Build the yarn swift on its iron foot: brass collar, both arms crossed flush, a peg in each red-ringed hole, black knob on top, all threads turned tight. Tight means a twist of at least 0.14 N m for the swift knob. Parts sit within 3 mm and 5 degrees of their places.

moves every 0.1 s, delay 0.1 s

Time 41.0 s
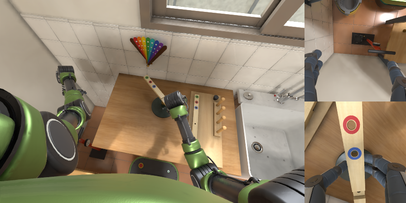C563 R534698338489599506418494443025t500480644i512522646m488522646e554655244 L374711361500600500482500402126t500575645i512426647m488426647e419635305

R501506499
R500507499
R500507499
R501507499
R501507499
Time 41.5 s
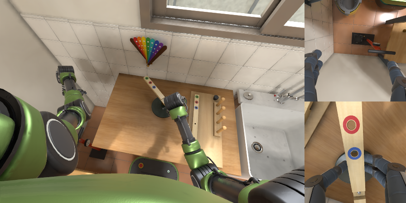C563 R534701338489599506418494443025t500480644i512522646m488522646e554655244 L374711361500600500482500402126t500575645i512426647m488426647e419635305

R501506499
R501506498
R501505498
R501504498
R501502499
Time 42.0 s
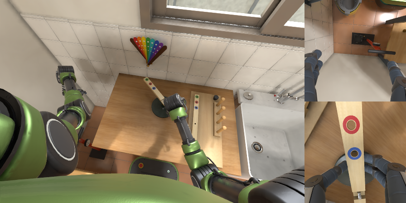C563 R534704338489599506418494443025t500479644i512522646m488522646e554655244 L374711361500600500482500402126t500575645i512426647m488426647e419635305

R501501499
hold
hold
hold
Rt500514495i500487496m500485495
Rt500499500i500499500m500499500
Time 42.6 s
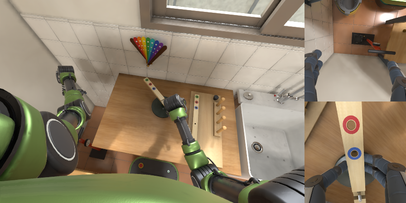C563 R534705338489599506418494443025t500479644i512522646m488522646e554655243 L374711361500600500482500402126t500575645i512426647m488426647e419635305

Rt500499500i500501500m500502500
Rt500498500i500503500m500503500
Rt500498500i500504500m500504500
R500498499500500500500t500492500i500508500m500508500
R500489499t500488501i500510501m500509500
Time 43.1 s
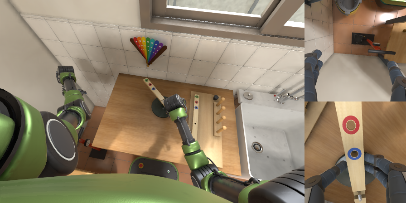C563 R534705338489599506418494443033t500476644i512525646m488526647e554655243 L374711361500600500482500402126t500575645i512426647m488426647e419635305

R501479499501502500500t500490501
R506475498503512501500
R512476496507524502500i500502500m500502500
R518483494515536505500
R522489493522544508500
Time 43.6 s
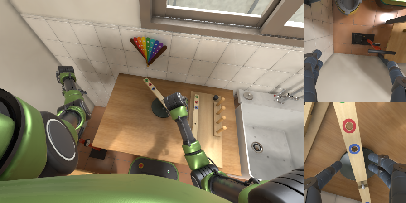C563 R536697338489599512411495456052t500465645i512534647m488534647e554655243 L374711361500600500482500402126t500575645i512426647m488426647e419635305

R524495493523549511500
R525498494521552514500
R524500495517553517500
R523501496515553520500
R522501496513553522500
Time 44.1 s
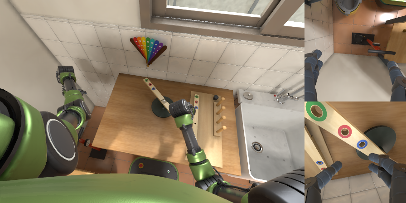C562 R544696337492589545403482518053t500465645i512535647m488534647e557655234 L374711361500600500482500402126t500575645i512426647m488426647e419635306

R522501496511553524500
R522501495509552527500
R522502495507552528500
R522502496506551530500
R521503497505550531500
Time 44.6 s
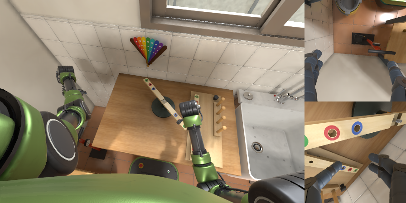C563 R553696336501580559449449570053t500465645i512535647m488534647e558655231 L374711361500600500482500402126t500575645i512426647m488426647e419635305

R521503497504550532500
R520503497502549533500
R521503497499549533500
R521504497497549533500
R521505497495549532500
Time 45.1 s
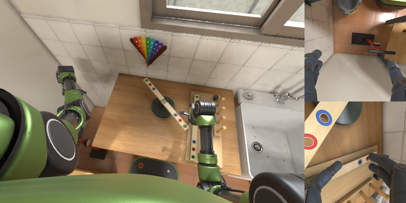C563 R561698336507580559527441576053t500465645i512535647m488534647e557655230 L374711361500600500482500402126t500575645i512426647m488426647e419635305

R521507497493550532500
R520509498492550530500
R520510498490550529500
R518512499482548525500
R517512500474546522500
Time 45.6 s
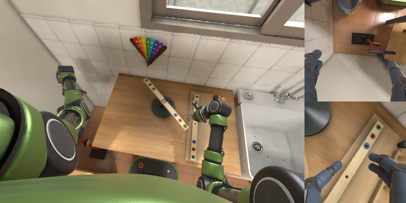C563 R569701335508589545588472540053t500465645i512535647m488534647e557655233 L374711361500600500482500402126t500575645i512426647m488426647e419635305

R514514501469542518500
R512516501468539514500
R508517500474533510500
R505515499483527506500
R502510498491518503500
